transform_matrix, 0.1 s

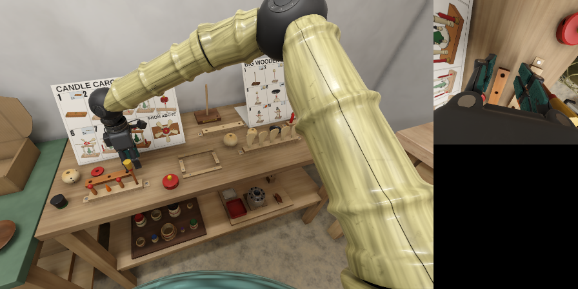R 587 328 882, 0 0 -100, -90 -43 0, 48. Base. Head 3 43. Camera 133 4 1391, 73 3 -68, 5 -100 0
matrix: 0.428 -0.904 0.002 0.587 -0.904 -0.428 0.000 0.328 0.001 -0.002 -1.000 0.882; gripper: 0.048
base: 0.000 0.000 0.000
head: 0.045 0.747

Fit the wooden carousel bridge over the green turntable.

matrix: 0.428 -0.904 0.002 0.582 -0.904 -0.428 0.000 0.337 0.001 -0.002 -1.000 0.883; gripper: 0.051
